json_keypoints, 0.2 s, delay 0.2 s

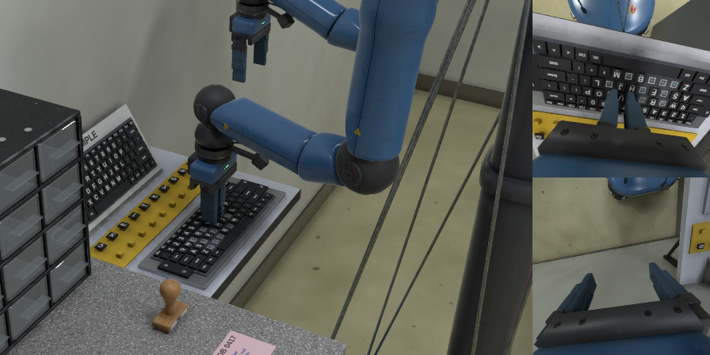R 511 -260 146, 0 0 -100, 0 100 0, 94. L 396 128 28, 0 0 -100, 0 100 0, 16. Base. Camera -233 1360 952, 33 -79 -52, -91 -42 5
{"right": {"points": [511.1, -259.7, 266.2, 511.0, -316.7, 146.2, 511.0, -202.7, 146.1]}, "left": {"points": [395.6, 128.1, 148.0, 395.8, 145.8, 28.0, 395.8, 109.9, 28.1]}, "base": [0.0, 0.0, 0.000]}

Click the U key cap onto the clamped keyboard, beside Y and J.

{"right": {"points": [511.2, -259.7, 266.1, 511.1, -316.7, 146.1, 511.1, -202.7, 146.1]}, "left": {"points": [395.5, 129.3, 150.7, 395.6, 154.4, 30.7, 395.7, 103.5, 30.8]}, "base": [-0.1, 0.0, 0.000]}
